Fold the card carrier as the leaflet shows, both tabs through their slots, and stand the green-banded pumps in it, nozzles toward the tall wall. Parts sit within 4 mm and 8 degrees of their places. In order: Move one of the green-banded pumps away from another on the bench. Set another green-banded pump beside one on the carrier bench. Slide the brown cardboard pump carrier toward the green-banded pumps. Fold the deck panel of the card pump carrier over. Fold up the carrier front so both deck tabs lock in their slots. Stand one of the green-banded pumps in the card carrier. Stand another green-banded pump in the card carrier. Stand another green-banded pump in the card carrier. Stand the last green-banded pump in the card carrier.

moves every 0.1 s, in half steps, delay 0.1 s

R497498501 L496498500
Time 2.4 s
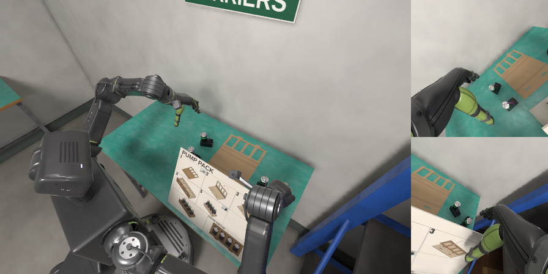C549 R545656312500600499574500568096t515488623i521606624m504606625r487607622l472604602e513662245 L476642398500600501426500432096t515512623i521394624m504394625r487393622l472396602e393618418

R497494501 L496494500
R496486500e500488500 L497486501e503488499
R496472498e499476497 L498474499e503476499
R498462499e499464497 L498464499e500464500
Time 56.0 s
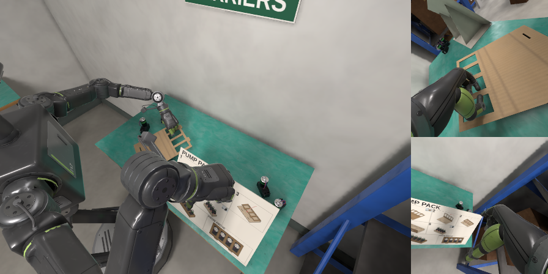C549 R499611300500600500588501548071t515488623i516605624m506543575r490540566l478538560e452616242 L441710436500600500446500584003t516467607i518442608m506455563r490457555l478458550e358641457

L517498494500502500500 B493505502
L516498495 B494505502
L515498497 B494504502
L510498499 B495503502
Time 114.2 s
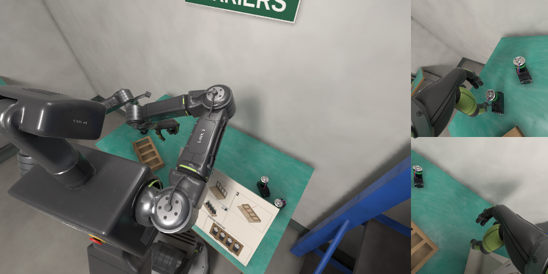C549 R451660390501600500570500572043t515518624i523576626m506576625r490540566l479539559e508594360 L396686456500600500535500406044t515483625i524424626m506424626r490460566l479461559e340644390

hold
hold
hold
R515474495500508500500e511480490 L501520502500498500500
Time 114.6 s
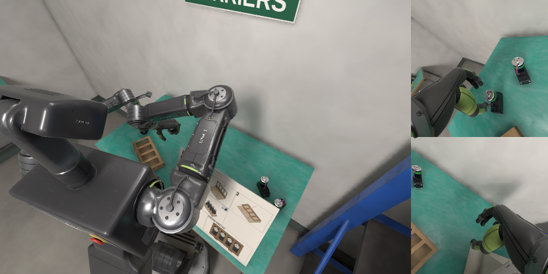C549 R452661390500600500570500572043t515518624i523576626m506576625r490540566l479539559e508594360 L397685456500600500535500406044t515483625i524424626m506424626r490460566l479461559e340644391

R537452496501516502500e520450474 L504544505
R560442508503524501500e532448465 L506554504500498500500
R576448522500530500500e534456465 L504550501t500494500i500506500m500505500
R588478526500534500500e530460466 L502542499
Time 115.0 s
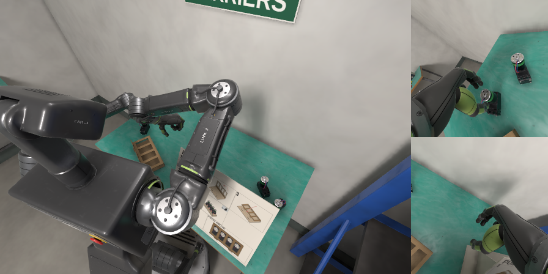C549 R459653391500600500577500563043t515518624i523576626m506576625r490540566l479539559e512586356 L398693457500600500537500407044t515483625i524424626m506424626r490460566l479461559e342647390

R597512523500538500500e533484473 L499528498t500494500i500506500m500505500
R599536505500542500500e540514482 L499512498t500495500i500506500m500506500
R597546487500544500500e545528482 Lt500496500i500506500m500505500
R594546471500546500500e546528480 Lt500496500i500506500m500506500
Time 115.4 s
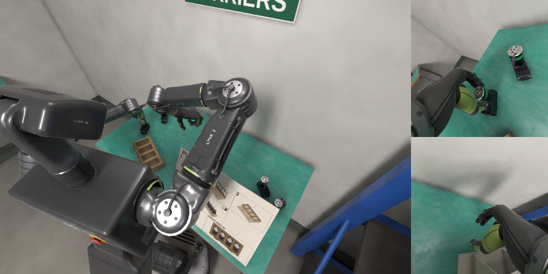C549 R479654396500600500592500539043t515518624i523576626m506576625r490540566l479539559e520583349 L398701457500600500537500407031t515476625i524430626m506430626r490460566l479461559e343649389

R592544461500546500500 Lt500495499i500503499m500502499
R592542453499548498500 Lt501485496i499507498m500506497r500500497l500499498
R590542447499548498500 L501494496t502475492i498510496m500510495l501500497
R586538444500548500500 L500472494500508500500t503474491i498512496m500512495l501499497
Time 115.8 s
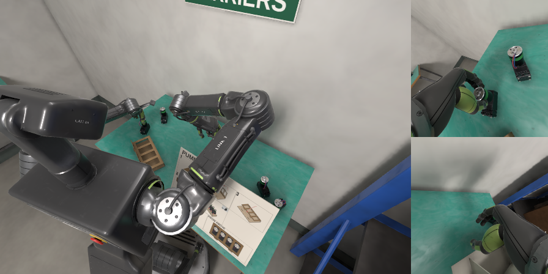C549 R500664389500600500600500505043t515518624i523576626m506576625r490540566l479539559e531589343 L398701457500600500537500407027t515475625i524433626m506432625r490460566l478461559e343649389

R586536442500550500500 L502444489500518500500t503474491i498514496m500513495r500500497l501499498
R584534438500548500500 L506426468500536500500l501500498
R584534437500548500500 L510422445500554500500r500500497l500500498
R582534437499546498500e538520446 L511432428500566500500r500500497l500500498
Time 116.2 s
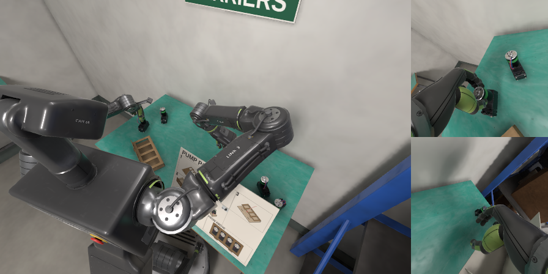C549 R518672377500600500595501469043t515518624i523576626m506576625r490540566l479539559e542595333 L398691454500600500523500403025t515473624i524433625m507432625r490460562l479460556e337645388

R582534439497544499500e537524442 L512446419500568500500
R585532440500544500500e537534436 L513462411500568500500r500499497l500499498
R585534440500542500500 L516472407500564500500
R586538444500540500500 L514486419498548501500
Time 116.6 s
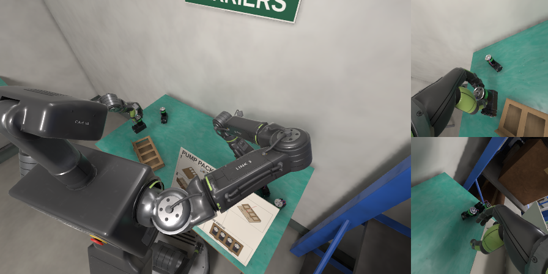C549 R537680363500600500579500439043t515518624i523576626m506576625r490540566l479539559e551601319 L401679438500600501474501403025t515473624i524433625m507432625r491460559l479460553e324638381

R584540449500536500500 L510494439497530499500r499499498l500499498
R571534462499528498500 L505500466497514499500
R551524478499518498500
R526512491 L499498498
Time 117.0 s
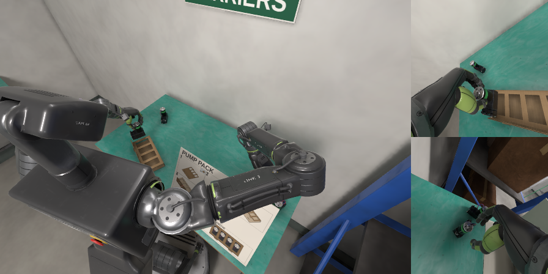C549 R554688353500600500560500420043t515518624i523576626m506576625r490540566l479539559e556607308 L403678425500600500450500413025t515473624i524433625m507432625r490458556l478458551e318634377

R507502495500502500500 L497498499500500500500r500498500
hold
R497496499
L499496498
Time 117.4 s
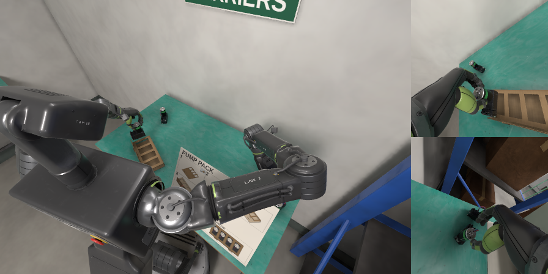C549 R558690352500600500557500418043t515518624i523576626m506576625r490540566l479539559e556608307 L403678425500600500450500413025t515473624i524433625m507432625r490457556l478458551e318634377

hold
L500496500
R498498501 L499496503
hold
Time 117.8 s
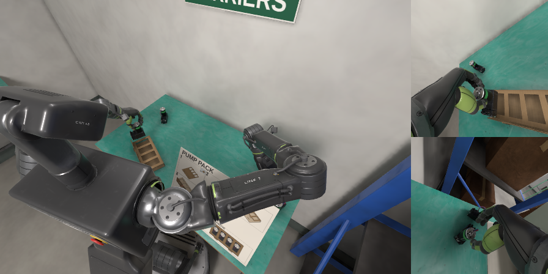C549 R558690352500600500557500418043t515518624i523576626m506576625r490540566l479539559e556608307 L403678425500600500450500413025t515473624i524433625m507432625r490456556l478458551e318634377

R497498499
hold
hold
L501514502490498501500
L505530509481496500500
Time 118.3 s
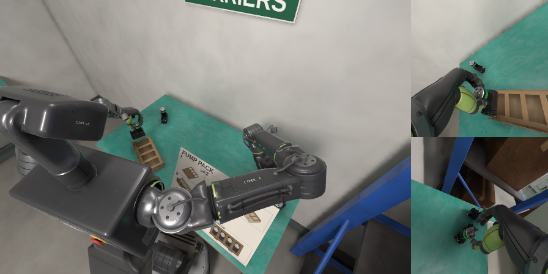C549 R558690352500600500557500418043t515518624i523576626m506576625r490540566l479539559e556608307 L403678425500600499450499413025t515473624i524433625m507432625r490456556l478458551e318634377

L505540513477496500500e524512519
L503540514477496502500
L500536513481498500500
L499530509485498499500
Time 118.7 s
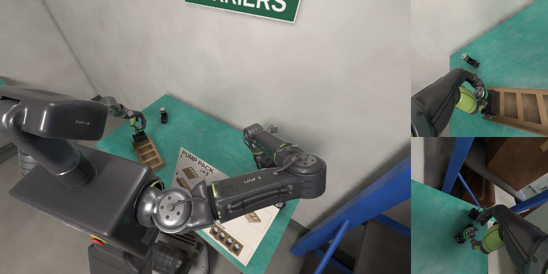C549 R558690352500600500557500418043t515518624i523576626m506576625r490540566l479539559e556608307 L404686427499599484453486413025t515473624i524433625m507432625r490456556l478458551e322637380

L497524503491498499500
L498518501
L500510506
L502504512503500501500
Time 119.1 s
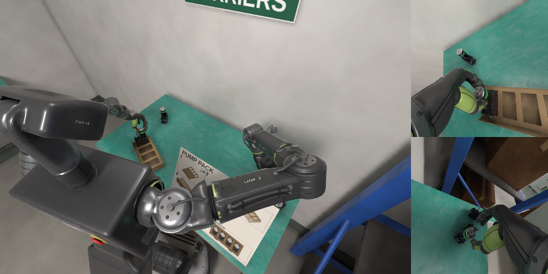C549 R558690352500600500557500418043t515518624i523576626m506576625r490540566l479539559e556608307 L404692429500597476453479414025t515473624i524433625m507432625r490456556l478458551e324639381

L503508501513502502500
L503512484522502501500
L500508481515500501500t504475492
hold
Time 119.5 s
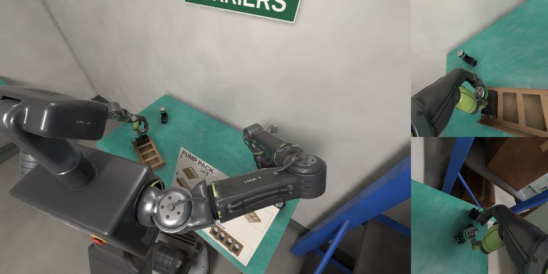C549 R558690352500600500557500418043t515518624i523576626m506576625r490540566l479539559e556608307 L405695429499599486453487413025t515473624i524433625m507432625r490456556l478458551e324641380

hold
hold
R499516503 L500508489513502500500
R499532504 L499516479524502502500
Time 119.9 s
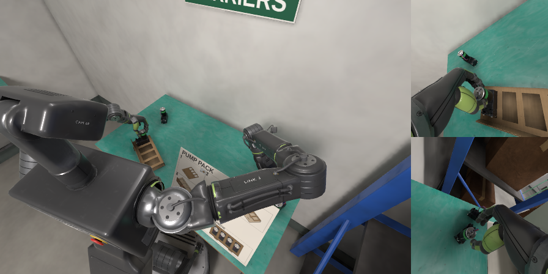C549 R558690352500600500557500418043t515518624i523576626m506576625r490540566l479539559e556608307 L405695428499599488453489412025t516473624i524433626m507433625r490456556l478458551e323641379

R499538503 L499518479520500502500
R500536500t500505500i500495500m500495500 L500512489511500500500
R499530498 L499508496
R499520498i500495500m500495500 L499506498t502480494i498511497m499509497
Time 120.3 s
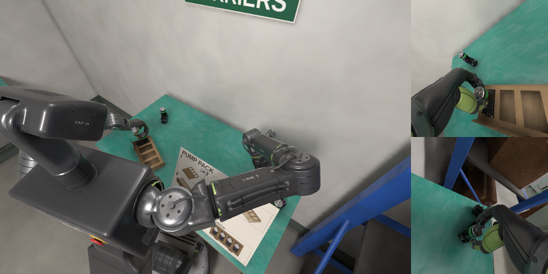C549 R558699353500600500557500418039t515520624i523573626m506574625r490540566l479539559e555611311 L405699426498600500453499412025t516473624i524433626m507433625r490456556l478458551e321643376

R499508498t500504500i500494500m500495500 Lt500493498i499504499m500503499
R499500498t500503500i500494500m500495500 Lt500501500i500499500m500499500
Rt500503500i500499500m500495500 Lt500503500i500497500m501497500
Rt500499500m500495500 Lt500505500i500495500m500495500
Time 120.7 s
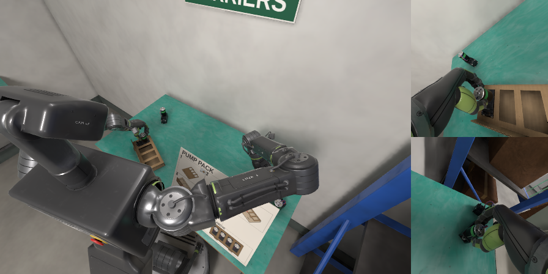C549 R558701353500600500557500418029t515523624i524568626m506568625r490540566l479539559e555612311 L405700426498600500453499412028t516475624i524432626m507431625r490456556l478458551e321643376

Rt500505499i500495499m500498499r500500499 Lt500506500i500494500m500494500r500502503l500502504
Rt501514497i499490498m500494498r500500497l500500498 Lt499504500i500496500r500501503l500501503
Rt501516496m500495497 Lt499501500i500499500m500499500r500502506l501502506
Rt502517496i499491498m500493497r500500497l501500497 Lr500501503l501501504
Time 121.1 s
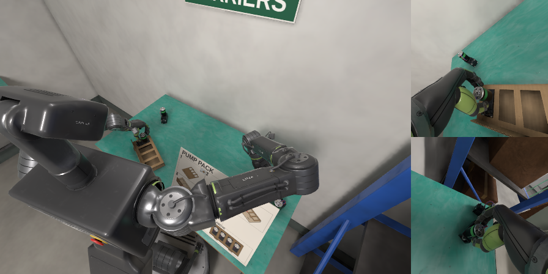C549 R558701353500600500557500418027t515524624i524567626m506567625r490540565l479539558e555612311 L405700426498600500453499412040t516480624i524426626m507425625r490458559l478460554e321643376

Rt502518495i499490497r500500497 Lm500502500l500500503
Rm500493497r500500497l501501497 L497494499r500500502l500500502
Rt502518495m500492497r500500497 L497476499l500500502
R497494499500502500500r500500497l500500498 L501454502t500503500i500497500m500497500r500500502
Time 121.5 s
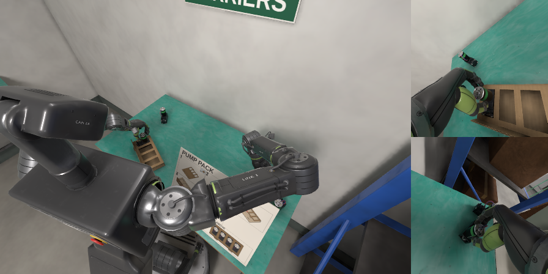C549 R558701353500600500557500418026t515525624i524567626m506566625r490540561l479540555e555612311 L404699426498600500453499412038t515480624i524427626m507427625r490459563l478460558e321643376

R487476505500512500500t502519495i498489497l500500498 L507442521r500500502
R474458516500524500500r500501497l500500498 L515442543l501500501
R449456537500538500500t502520495l500501498 L525456570
R426464554500550500500t503522494i498488497m499491497 L531472589499500498500r500501501e555500546
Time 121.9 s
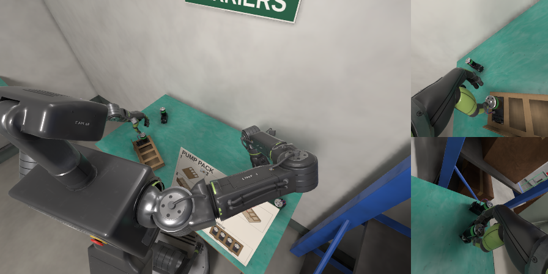C549 R554695355500600500546500411026t515525624i524567626m507566625r490541558l479540553e555611313 L407688432498600500453499412043t515482624i524424626m507424625r490459565l479461559e323641379

R415472564498552501500t503524492i498487496m499490496r499501499l500501499 L533484599
R416478568498550501500i498486496m499489496r499501499l500501499 L533490601501500497500r500501501
R417480565500544500500 L534496596
R416480563501542502500r500501499 L534498596
